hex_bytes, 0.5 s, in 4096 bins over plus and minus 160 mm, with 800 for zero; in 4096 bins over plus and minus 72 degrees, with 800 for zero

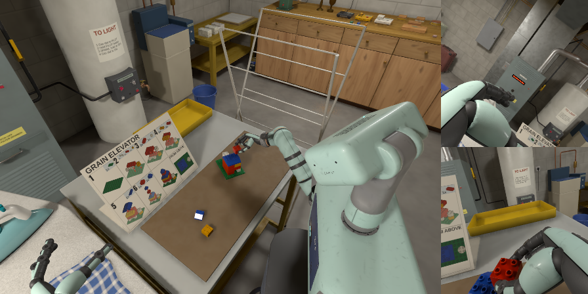R 66 766 826, -76 58 -31, -37 0 93, 17, tips 13 19 104, 13 58 105, 5 38 52. L -239 398 194, 7 13 99, 100 -3 -7, 81, tips 13 10 103, 18 -89 104, 3 -89 105. Base. Camera 893, -1 68 74, 100 1 0

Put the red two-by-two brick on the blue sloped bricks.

7FF7D287781C8017EDFAE8008008008008008008008008007FF7FE800800800800000800800800800800800800800800800800800
